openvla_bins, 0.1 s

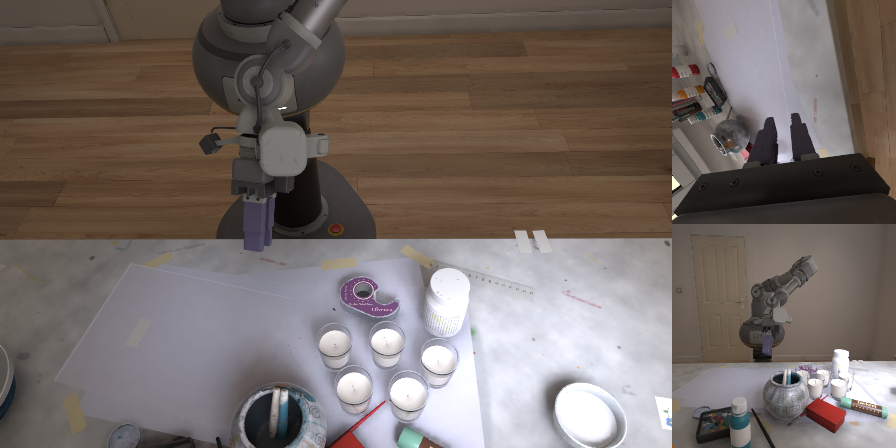R -115 23 729, -8 96 25, 22 -23 95, 22. Camera 637, -5 -64 -77

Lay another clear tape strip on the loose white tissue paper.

146 124 131 120 124 125 60
